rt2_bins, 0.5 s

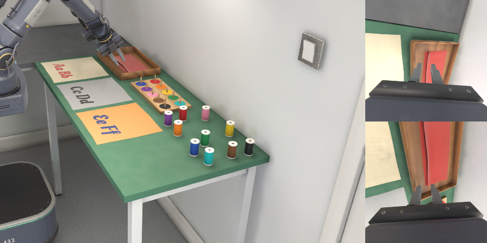R 594 -55 854, 50 0 -87, 87 0 50, 24. L 595 143 856, 50 0 -86, 86 0 50, 24. Base. Camera -124 -1863 1617, 45 75 -48, 88 -48 6

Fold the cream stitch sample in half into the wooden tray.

0 125 128 133 128 128 128 198 125 128 132 128 128 128 198 128 128 128
